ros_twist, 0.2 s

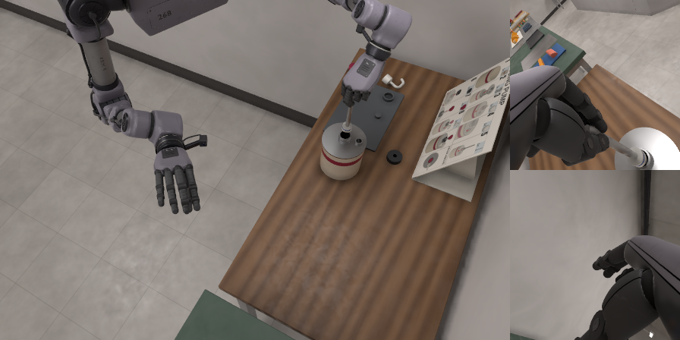R 524 -238 465, 83 -30 -46, 49 0 87, 96, tips 15 -12 123, 26 105 124, 5 106 125, -16 106 122, -40 102 103. L 394 301 333, 0 0 -100, -26 97 0, 2, tips 15 -37 124, 21 -53 125, 5 -55 126, -12 -43 56, -28 -40 51. Base. Camera 959 -278 1240, -48 22 -85, 51 86 -7

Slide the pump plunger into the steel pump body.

right_twist: {linear: {x: 0.000, y: 0.000, z: 0.000}, angular: {x: 0.00, y: 0.00, z: 0.00}}
right_gripper: {position: 0.096}
right_thumb: {thumb_x: 0.000, thumb_y: 0.000, thumb_z: 0.000}
right_index: {index_x: 0.000, index_y: 0.000, index_z: 0.000}
right_middle: {middle_x: 0.000, middle_y: 0.000, middle_z: 0.000}
right_ring: {ring_x: 0.000, ring_y: 0.000, ring_z: 0.000}
right_little: {little_x: 0.000, little_y: 0.000, little_z: 0.000}
left_twist: {linear: {x: -0.004, y: 0.002, z: -0.024}, angular: {x: -0.06, y: -0.05, z: 0.00}}
left_gripper: {position: 0.000}
left_thumb: {thumb_x: 0.000, thumb_y: 0.000, thumb_z: 0.000}
left_index: {index_x: 0.000, index_y: 0.000, index_z: 0.000}
left_middle: {middle_x: 0.000, middle_y: 0.000, middle_z: 0.000}
left_ring: {ring_x: 0.000, ring_y: 0.000, ring_z: 0.000}
left_little: {little_x: 0.000, little_y: 0.000, little_z: 0.000}
cmd_vel: {linear: {x: 0.000, y: 0.000}, angular: {z: 0.00}}
